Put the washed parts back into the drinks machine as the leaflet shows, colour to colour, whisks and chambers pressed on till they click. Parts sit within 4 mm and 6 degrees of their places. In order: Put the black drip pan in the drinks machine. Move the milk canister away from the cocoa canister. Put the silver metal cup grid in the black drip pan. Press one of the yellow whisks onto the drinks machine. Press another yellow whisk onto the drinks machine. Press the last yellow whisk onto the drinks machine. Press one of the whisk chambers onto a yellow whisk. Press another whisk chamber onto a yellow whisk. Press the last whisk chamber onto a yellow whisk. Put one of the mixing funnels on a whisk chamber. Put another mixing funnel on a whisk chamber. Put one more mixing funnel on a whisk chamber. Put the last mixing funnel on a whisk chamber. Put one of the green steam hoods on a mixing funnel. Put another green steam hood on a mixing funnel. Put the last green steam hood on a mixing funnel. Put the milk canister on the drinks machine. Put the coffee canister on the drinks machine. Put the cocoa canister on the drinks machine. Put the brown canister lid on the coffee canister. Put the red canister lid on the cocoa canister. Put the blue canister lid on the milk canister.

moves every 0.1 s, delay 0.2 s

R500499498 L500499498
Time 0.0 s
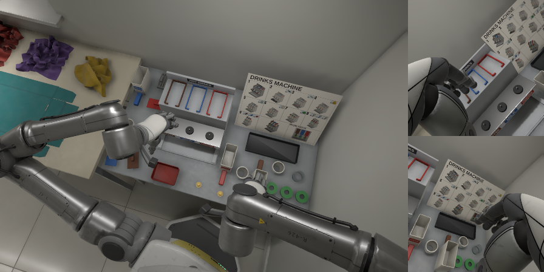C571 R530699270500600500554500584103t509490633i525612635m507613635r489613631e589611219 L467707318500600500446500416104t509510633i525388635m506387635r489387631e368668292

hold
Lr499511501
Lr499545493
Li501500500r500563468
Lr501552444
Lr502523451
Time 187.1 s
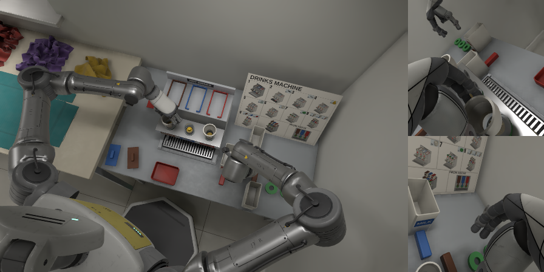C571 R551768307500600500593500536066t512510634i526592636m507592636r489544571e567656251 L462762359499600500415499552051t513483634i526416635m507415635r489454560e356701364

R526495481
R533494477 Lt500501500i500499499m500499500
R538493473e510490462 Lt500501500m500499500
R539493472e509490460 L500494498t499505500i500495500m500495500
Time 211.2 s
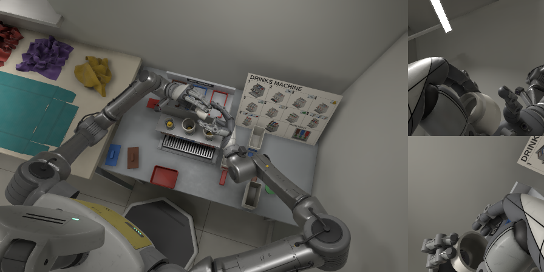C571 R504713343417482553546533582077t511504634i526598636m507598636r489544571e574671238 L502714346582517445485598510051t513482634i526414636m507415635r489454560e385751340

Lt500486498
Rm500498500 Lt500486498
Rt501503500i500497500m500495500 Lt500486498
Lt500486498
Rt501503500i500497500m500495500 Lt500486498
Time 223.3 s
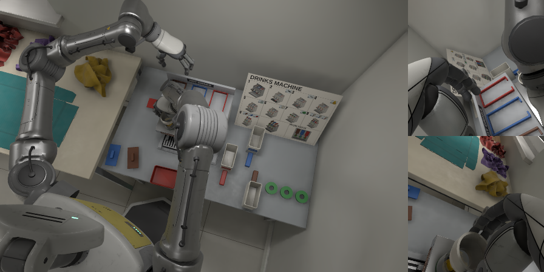C571 R461756359500600500414500552051t513516634i526583635m507584635r489547560e499638298 L475704385500600500403500523073t511494634i526404636m507404635r489456571e371679370

Rt501515498
R502499498t501515498 L501499497
Rt501515498 L501499497
R502499498t501515498
R501499498t501515498 L501499498
Rt501515498
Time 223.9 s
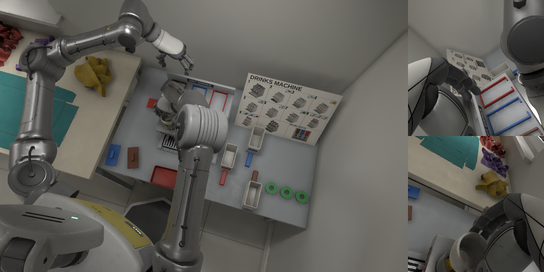C571 R462756359500600500414500552051t513516634i526583635m507584635r489547560e499638298 L475704384500600500403500523073t511494634i526404636m507404635r489456571e371679370

Rt501515498
R500503498t501515498
R500508498501500499500t501515498
R500509499t501515498
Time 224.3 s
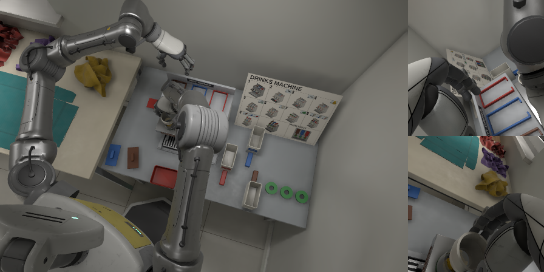C571 R462756359500600500414500552051t513516634i526583635m507584635r489547560e499638298 L475704384500600500403500523073t511494634i526404636m507404635r489456571e371679370

R500507499t501515498
R500505498t501515498
R500505498t501515498
R500504498t501515498
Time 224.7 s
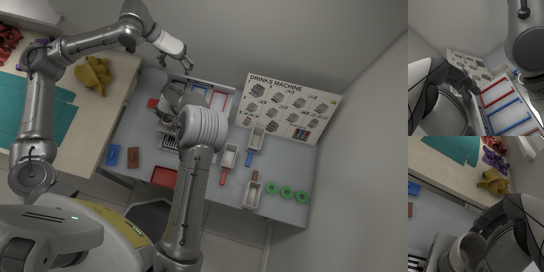C571 R462760359501600500414501552051t513516634i526583635m507584635r489547560e499641299 L475704384500600500403500523073t511494634i526404636m507404635r489456571e371679370

R500504499t501515498
R500503499t501515498
Rt501515498
Rt501515498i499493499
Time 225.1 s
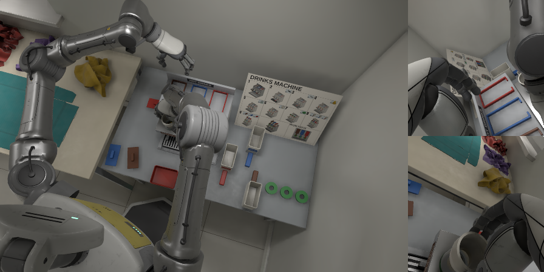C571 R462762359501600500414500552051t513516634i526583635m507583635r489547560e499642299 L475704384500600500403500523073t511494634i526404636m507404635r489456571e371679370

Rt501515498
Rt501512499i499494500m500494499
Rt500505500i500498500m500498500
Rt500499500i500501500m500501500
hold
Ri500501500m500501500
